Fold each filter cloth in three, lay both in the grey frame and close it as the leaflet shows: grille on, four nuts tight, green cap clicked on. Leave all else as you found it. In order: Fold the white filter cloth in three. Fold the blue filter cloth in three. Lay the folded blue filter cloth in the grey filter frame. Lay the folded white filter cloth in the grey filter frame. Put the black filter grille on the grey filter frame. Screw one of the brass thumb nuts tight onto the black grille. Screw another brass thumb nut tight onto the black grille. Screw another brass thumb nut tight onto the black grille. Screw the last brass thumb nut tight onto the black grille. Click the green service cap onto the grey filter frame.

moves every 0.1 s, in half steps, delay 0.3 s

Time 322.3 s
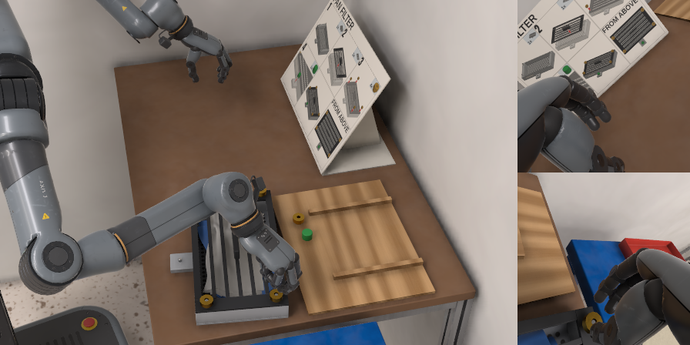C541 R503800514500600500582500443021t513526623i525566624m506562623r486542557e405750479 L461786669499600500401499489046t517484624i526422625m506422625r485422621e360712709

R523512613502396499500t501499500m500502500r500499505e550464502
R521512614502396499500t501500500
R521512614503396501500m500501500
R524514607504400500500r500500501
R523518598504406500500e578498557
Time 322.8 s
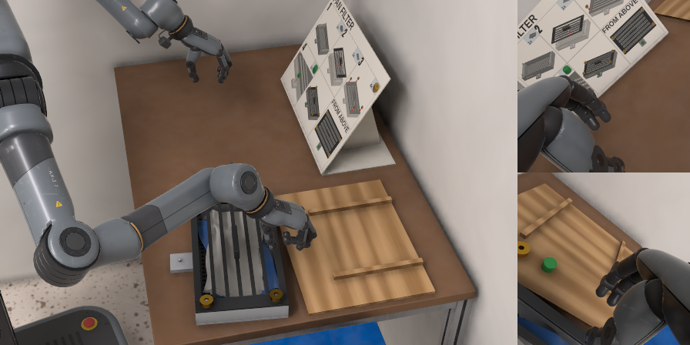C541 R508800541499600499597501525038t516519623i526574624m506573624r487540565e413742478 L461786669499600500401499489046t517484624i526422625m506422625r485422621e360712709

R521530586502418499500
R517540577502430499500
R511538559502446499500
R507528545502458499500
R505514523502476499500
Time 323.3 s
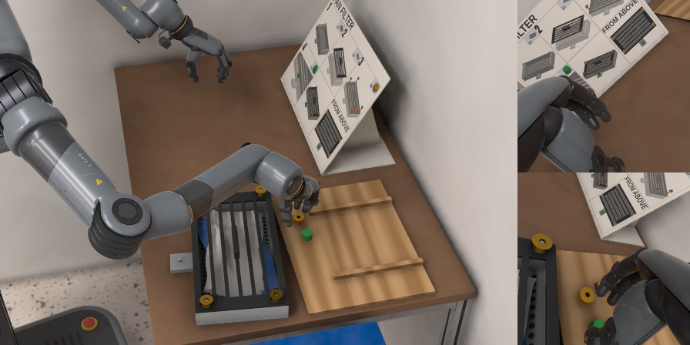C541 R514807568500600499545501589039t517519623i526574624m506574624r487540567e434739491 L461786669499600500401499489046t517484624i526422625m506422625r485422621e360712709

hold
R499500498
hold
R500502500t500503500i500498500m500498500
R503512501t500505500i500496500m500495500
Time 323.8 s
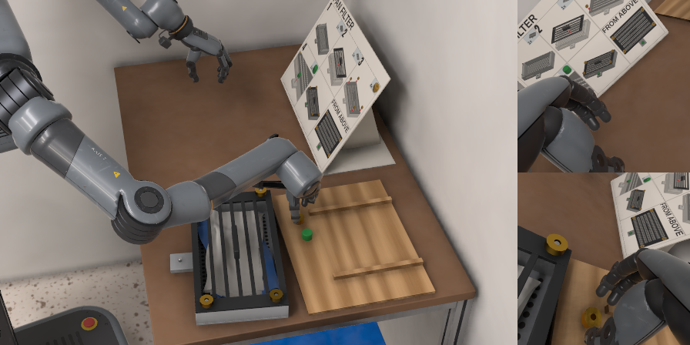C541 R515812576500600500520500598039t517519623i526574624m506574624r487540567e441743503 L461786669499600500401499489046t517484624i526422625m506422625r485422621e360712709

R503522501t500505500
R503524501t500504500i500497500m500495500
R503522501t500504500i500497500m500495500
R502516499t500504500i500497500m500495500
R500510500t500504500i500497500m500495500
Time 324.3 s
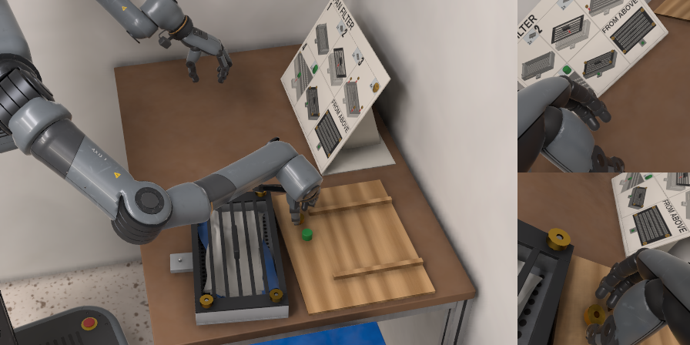C541 R515815576500600500521500598030t517524623i526571624m506570624r487540567e441744504 L461786669499600500401499489046t517484624i526422625m506422625r485422621e360712709

R500504500t500504500i500497500m500495500
Rt500501500i500497500m500498500
Rt500499500i500497501m500501500
Rt501506499i500499500m500497499r500500499
Rt501514496i500496498m500493497r500500497
R499496498i500496498
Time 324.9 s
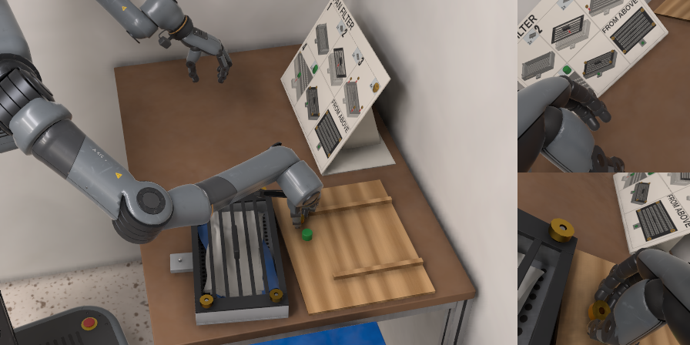C541 R516818576500600500521500598021t517528624i525566624m506563625r487540567e441746506 L461786669499600500401499489046t517484624i526422625m506422625r485422621e360712709

R500476500500496500500r500500497
R500448500500492500500i500494499m500493498r500500497
R495424503500490500500t501512497i499493499r500500497
R486416504500482500500r500500497
R466432507500456500500t501513496m500492497r500500497
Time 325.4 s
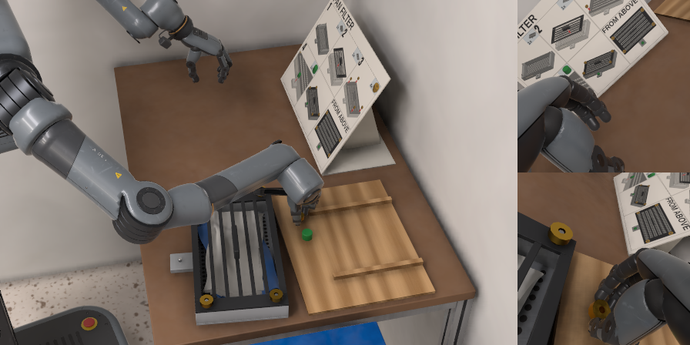C541 R516815576500600500519500598018t517530623i525566624m506562624r487540563e441745505 L461786669499600500401499489046t517484624i526422625m506422625r485422621e360712709

R445458510498426501500t501516496i499493498
R430480515499408503500t502518494i499492497m500491496r500501498
R420494519501400502500t502517495r500501498e522494531
R413500519501400502500
R410500518499398503500r500501499
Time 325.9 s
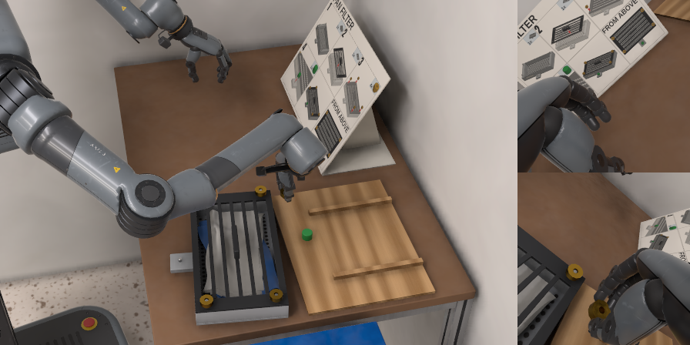C541 R507798577501600500477501597017t516530623i525566625m506562625r487540559e444739503 L461786669499600500401499489046t517484624i526422625m506422625r485422621e360712709

R412500517499398503500
R414500521501400502500
R414502521500402500500
R416504519498406501500e522480531
R417506518498414501500e527462528
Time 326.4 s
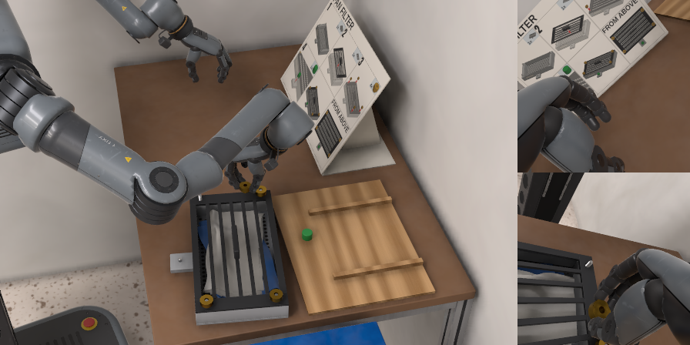C541 R484798582500600501408500540017t517530623i525566624m506562625r487542557e448739511 L461786669499600500401499489046t517484624i526422625m506422625r485422621e360712709

R424508514498428501500e523466526
R435508512499444503500e518472522
R453506508499458503500e514478519
R474502504501476502500e508488514
Re503496505
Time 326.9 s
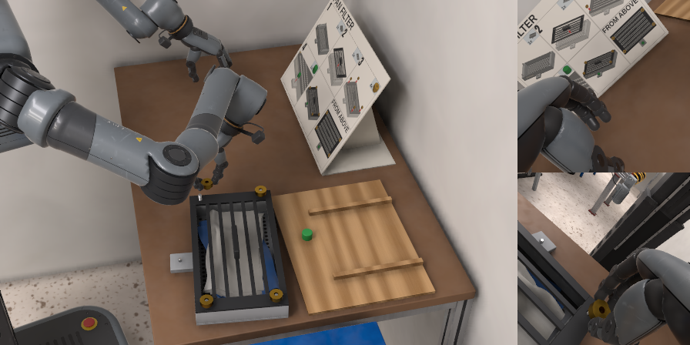C541 R463799587501600500407501464017t517530623i525566624m506562625r487542557e453734519 L461786669499600500401499489046t517484624i526422625m506422625r485422621e360711709

R500500500
hold
R502502499
R509514499
R517526497
